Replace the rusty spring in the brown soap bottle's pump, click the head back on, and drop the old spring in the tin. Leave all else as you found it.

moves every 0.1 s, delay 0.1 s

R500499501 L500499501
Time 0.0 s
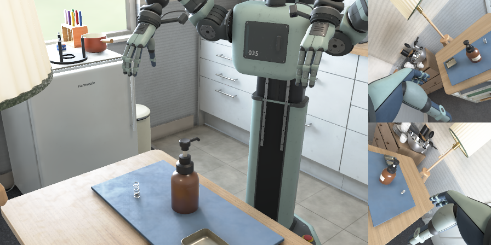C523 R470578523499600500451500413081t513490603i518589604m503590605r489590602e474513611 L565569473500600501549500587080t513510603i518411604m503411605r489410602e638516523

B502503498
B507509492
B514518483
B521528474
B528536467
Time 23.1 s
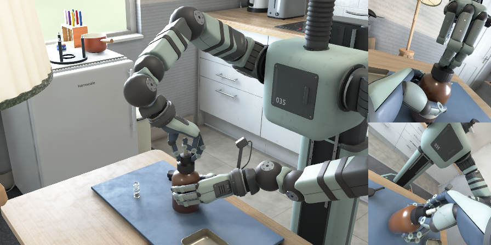C523 R498615465501600500597499523020t513524604i520556605m505556605r491536547e500549524 L499635466430534563567500574060t513496605i518423605m503423605r490424602e594591411

R501499502500504500500r500499500
R501499502500523500500i500501500m500501500
R501499502501544500500t501500500i500501500m500501500
R500499502501555500500t501498500i500503500m500503500
R501499502501557500500t501495500i500505500m500504500r500499502e481492549
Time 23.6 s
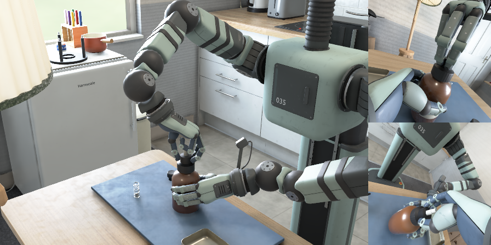C523 R498616466500600501592500461026t513521604i520559605m505559605r491535547e494545536 L499635466430534563567500574060t513496605i518423605m503423605r490424602e594591411

R501498501500557500500t500495500i500503500r500499504
R500498501500557500500t500497500r500498505
R500499500500557500500r500499505
R501499500500557500500r500500504
R501499500500557500500
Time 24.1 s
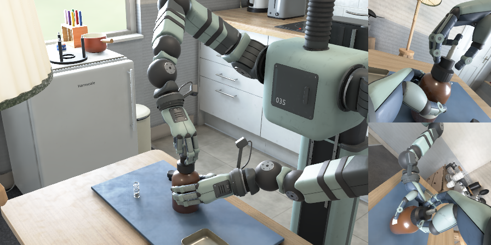C523 R498616466500600500524500403032t513517604i520562605m505561605r491533554e491540555 L499635466430534563567500574060t513496605i518423605m503423605r490424602e594591411

R501499500500557500500r500500502
R501499499501557500500r500500501e526480471
R501500499501558499500
R500500500500558499500
R500499500500557500500
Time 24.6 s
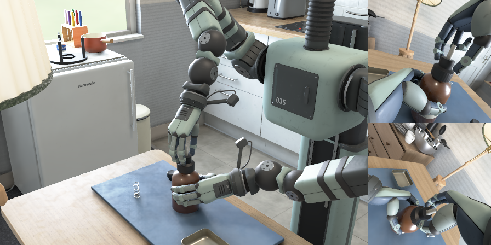C523 R498616466501600500429501430032t513517604i520562605m505561605r491534555e506530540 L499635466430534563567500574060t513496605i518423605m503423605r490424602e594591411

R500499500501558500500
R500500500501554500500t500502500i500499500m500498500
R501500501500535500500t500505500i500496500m500495500
R500500502500514500500i500496500
Rt500504500i500496500m500495500
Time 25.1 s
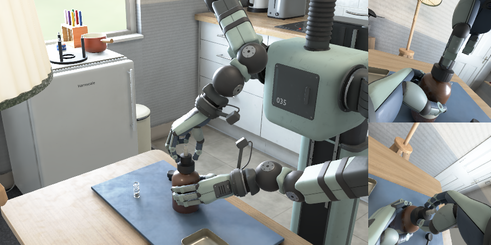C523 R498615465501600500400501495025t513521604i520558605m505557605r491534555e521532522 L499635466430534563567500574060t513496605i518423605m503423605r490424602e593591411

Rt500504500i500496500m500496500
Rt500502499i499499500m500499499
R501500501500496500500t500508498i499498499m500497498r500500498
R501500501500477500500t500512497i499496499m500496498
R500499501499456500500m500495498r500500497e469491537
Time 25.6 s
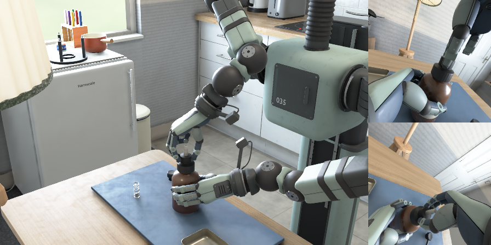C523 R498615465501600501402501482021t513523604i520557605m505555605r491534554e519531525 L499635466430534563567500574060t513496605i518423605m503423605r490424602e594591411

R500499502498445500500t500511497i500494498m500494498
R500499502498443500500t500512497i499493498r500500498
R501498501499443500500t500513496m500493498r500500498
R501498501499442501500r500500498
R501498501499442501500t500514496i499493498r500500498e464525536
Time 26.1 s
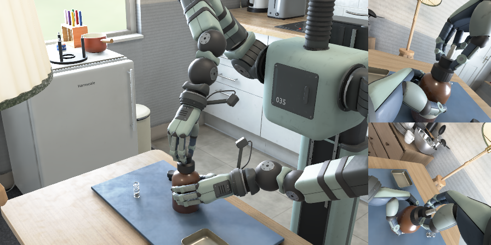C523 R498615466501600501463501407020t513523604i520557605m505555605r491534551e499533550 L499635466430534563567500574060t513496605i518423605m503423605r490424602e594591411

R500498501499442501500t500514496i499492498m500492497r500501498
R500498501499442500500r500501498
R501499500498442500500r500501498
R501499500498442500500
R501499501499442501500
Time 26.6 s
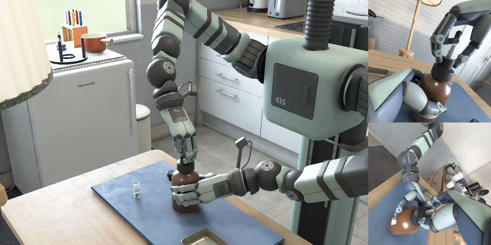C523 R498615465501600500561499421020t513523604i519556605m505555605r491535548e490543551 L498635466430534563567500574060t513496605i518423605m503423605r490424602e594591411

R502499501499443501500
R502499501500443500500r500501499
R501499502500442500500
R501500502500446500500
R501499502500466500500
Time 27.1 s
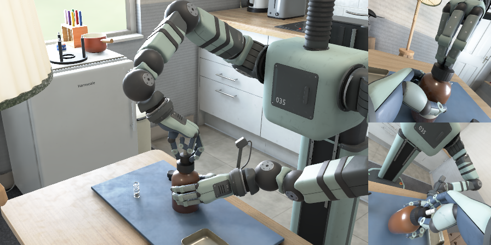C523 R498615465500600500599500511020t513524604i519556605m505555605r491536547e498548527 L498635466430534563567500574060t513496605i518423605m503423605r490424602e593591411

R501499502500487500500
hold
hold
Rt500507498i500496499m500496499
Rt501500500i500501500m500499500
Rt500499500m500501500
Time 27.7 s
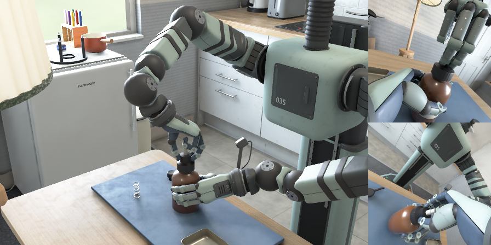C523 R498615465500600500597500523021t513522604i520557605m505555605r491536547e500549524 L499635466430534563567500574060t513496605i518423605m503423605r490424602e594591411

R500500502500504500500 Li499516500m501509500r499505500
R500500502500523500500t500499500i500501500m500501500
R501499502500544500500m500501500
R500498502500555500500t500497500i500504500m500504500
R500498502501557500500t500497500i500502500e480493549
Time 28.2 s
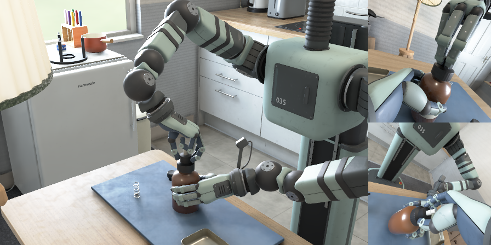C523 R498615465500600500596500471026t513520604i520559605m505558605r491536547e494545537 L499635466430534563567500574060t513496605i518423605m504423605r489423602e594591411

R501499501501557499500
R501499501500557500500m500502500r500499503
R501499500500557500500i500501500r500498505
R501498500500557500500r500498506
R501499499500557500500r500499505
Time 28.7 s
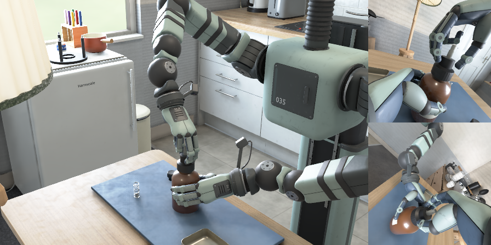C523 R499615466501600501524500403031t513518604i520561605m505561605r491534551e491540555 L499635466430534563567500574060t513496605i518423605m504423606r489423602e594591411

R500499500500557500500r500500504
R501499500501557500500
R501500500501557500500e534481459
R501500499500557500500
R500500499500558500500
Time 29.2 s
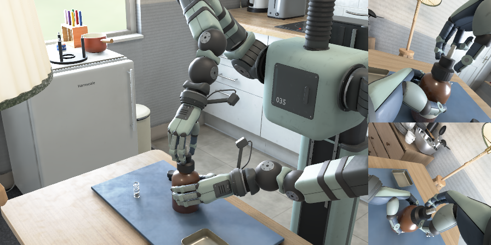C523 R498615466500600500422500437031t513518604i520561605m505561605r491534555e506530541 L499635466430534563567500574060t513496605i518423605m504423606r489423602e594591411

R499499500501558500500
R500500501501554500500t500501500i500499500m500498500
R501500501500535500500t500504500i500496500m500495500
R500500501500514500500
Rt500504500i500496500m500495500
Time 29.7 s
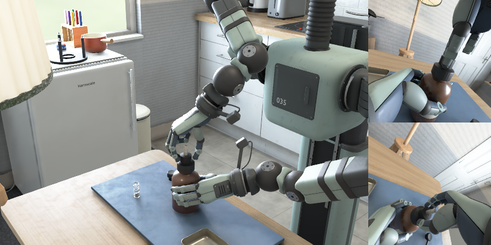C523 R498615465500600500400500495024t513521604i520558605m505557605r491534555e521532522 L499635466430534563567500574060t513496605i518423605m504423606r489423602e593591411

Rt499504500i500496500m500496500
R501500502t499500500i500501500m500499500
R501500501500496500500t500506499i500499500m500498499
R501500501499477500500t501511497i499496499m500495498r500500497 Lm500510499r501505500
R500499501499456500500t501514496i499493498m500493497
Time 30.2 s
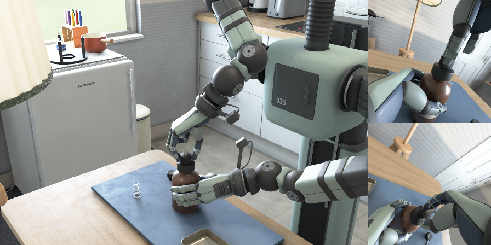C523 R498615465500600501402500482021t513522604i520557605m505555605r491534554e519531525 L499635466430534563567500574060t513496605i518423605m504423606r489423602e594591411

R500499503499445500500
R500499502499443500500t500514496i499492498m500492497r500500498
R501498501498443500500t500515496r500500498
R501498501499443500500i499491498r500500498
R501498501499442500500m500492497r500500498
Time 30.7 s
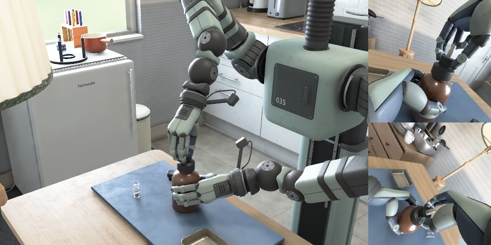C523 R498615466500600501473501404020t514524604i519557605m505555605r491534550e499533550 L499635466430534563567500574060t513496605i518423605m504423605r490423602e594591411

R501498500499442500500r500501498
R501498500498442500500r500501498
R501498500498442501500
R501499501499442501500
R502499501499442501500r500501499
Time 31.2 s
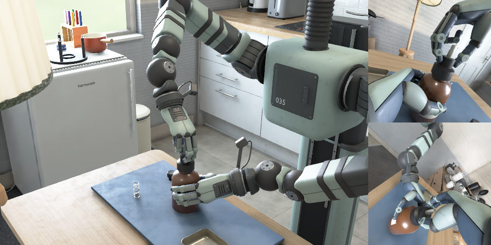C523 R498615465500600500562500421020t513523604i519556605m505554605r491535548e491542550 L498635466430534563567500574060t513496605i518423605m504423605r490423602e594591411

R502499501499443500500
R502499502499443500500
R501499502500443500500
R501499502500446500500
R501499502500465500500
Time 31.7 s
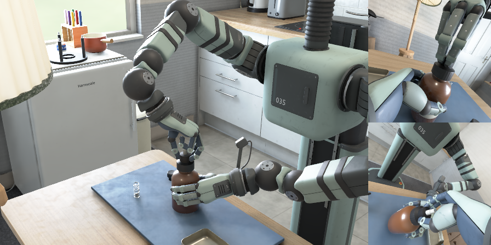C523 R498615465501600500598500519020t513523604i519556605m505554605r491536547e498548527 L498635466430534563567500574060t513496605i518423605m504423605r490423602e594591411

hold
hold
hold
Rt500512497i500494498m500494498
Rt500504499i500498499m500498499
Rt500499500i500501500m500501500
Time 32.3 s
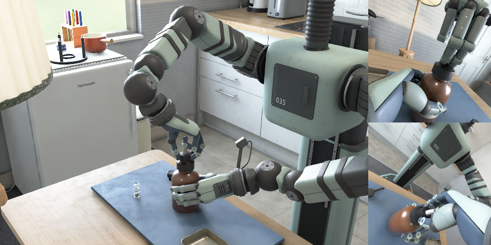C523 R498615465500600500597500523020t513523604i520556605m505555605r491536547e500549524 L499635466430534563567500574060t513496605i518423605m504423605r490423602e594592411

R501500502500504500500
R501500502500523500500i500501500m500501500
R500499502500544500500t501500500i500501500
R500498502501555500500t501498500i500503500m500503500
R501498502501557500500t501496500i500504500m500504500e481492548
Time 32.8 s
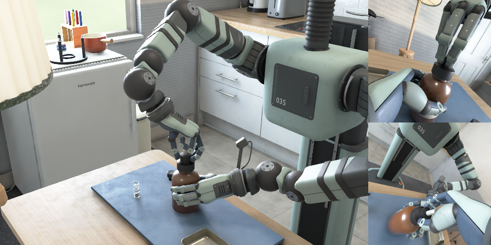C523 R498615466500600500596500471025t513521604i520559605m505558605r491536547e495545537 L498635466430534563567500574060t513496605i518423605m504423605r490423602e594591411

R501499501500557500500i500503500m500504499
R500499501500557500500t500498500m500503500r500499503
R501498500500557500500t499499500r500498505 Lt502467494
R501498500500557500500r500498505
R501499500500557500500r500499505
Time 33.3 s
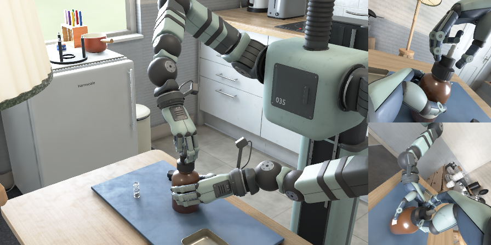C523 R498615466500600500514500401032t513517604i520561605m505562605r492534552e492540555 L499635466430534563567500574060t513496605i518423605m504423605r490423602e594591411

R501499499500557500500
R501500499501557500500
R501500499501557499500r500500501e533482460
R500500500500557499500
R500499500500558500500
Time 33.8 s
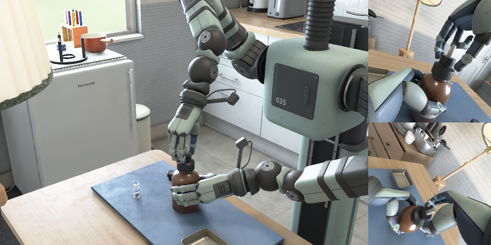C523 R498615466501600500429501430032t513517604i520561605m505562605r492534555e507530541 L499635466430534563567500574060t513495605i518423605m504423605r490423602e594592411

R500499500501558500500
R500500500501554500500t500502500i500499500m500498500
R501500501500535500500t500505500i500495500m500495500
R500500502500514500500
Rt500505500i500495500m500495500
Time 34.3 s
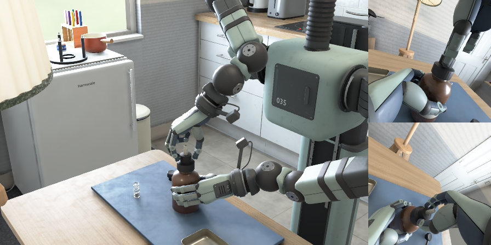C523 R498614465500600500400500495025t513521604i520558605m505558605r492534555e522532522 L499635466430534563567500574060t513495605i518423605m504423605r490423602e593591411

Rt500502500i500498500m500498500
Rt500506498i500498499m500498499
R501500501500496500500t501512497i499495499m500496498r500500498
R501500501500477500500t501517495i499493498m500493497
R500499502499456500500t501515496r500500497e469491537
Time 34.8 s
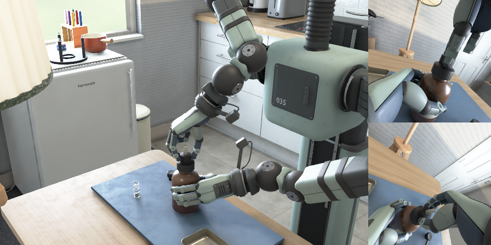C523 R498615465501600501402501482020t513523604i519557605m505555605r492534554e520531525 L499635466430534563567500574060t513495605i518423605m504423605r490423602e594591411

R500499503498445500500t501515496i499491498m500493498
R500499502498443500500r500500498
R501498501499443500500r500500498
R501498500499442501500r500500498
R501499501499442501500e464526535
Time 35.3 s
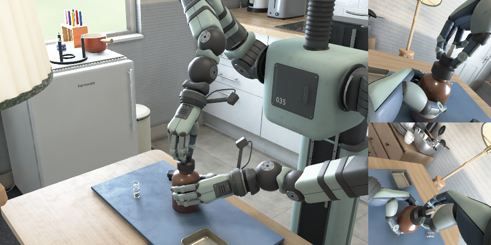C523 R498615466500600501473501404020t513524604i519557605m505555605r492534550e499533550 L499635466430534563567500574060t513495605i518423605m504423605r490423602e594591411

R501499501499442500500t500515495r500501498
R501499501499442500500
R501499500498442501500
R501499500499442501500r500501498
R501499501499442500500
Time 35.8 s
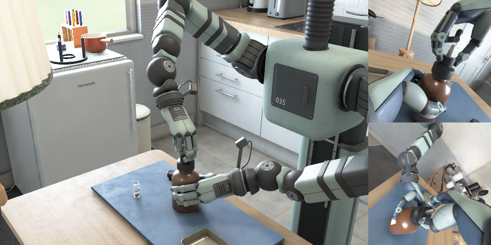C523 R498615465500600500562500421020t513524604i519556605m505555605r491535548e491542551 L499635466430534563567500574060t513495605i518423605m504423605r490423602e594592411

R502499501499442500500
R502499502499443500500
R502500502500443501500
R502500502500443501500
R501500502500443500500
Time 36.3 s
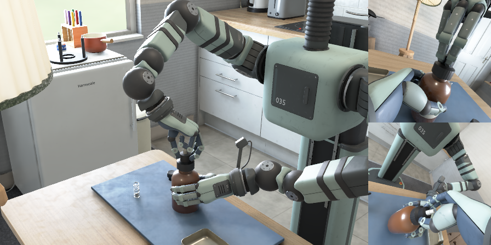C523 R498614465500600499599500513020t512524604i519556605m505555605r491535547e499548527 L498635466430534563567500574060t513495605i518423605m504423605r490423602e594592411

R501500502500446500500
R501499502500465500500
R501498503
R500497503
R500497503
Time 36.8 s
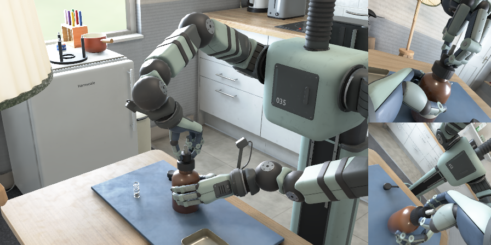C523 R498614465500600500579500561020t512523604i519556605m505555605r491535547e505552516 L499635466430534563567500574060t513495605i518423605m504423605r490423602e594592411

R500497502
hold
hold
hold
R501489502t502514496r500501500
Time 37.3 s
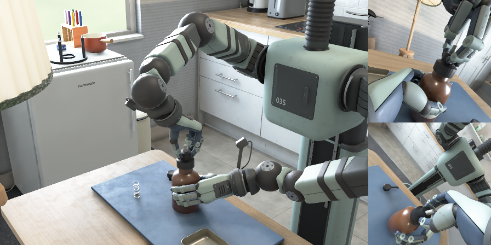C523 R498613465501600500580500560020t512524604i520556605m505555605r491535547e505552516 L499635466430534563567500574060t513495605i518423605m504423605r490423602e594591411

R501478502
R500471501t502513496
R500471502m500494498e504494501
R499473503500502500500i499492498
R498474504500505500500t502513497
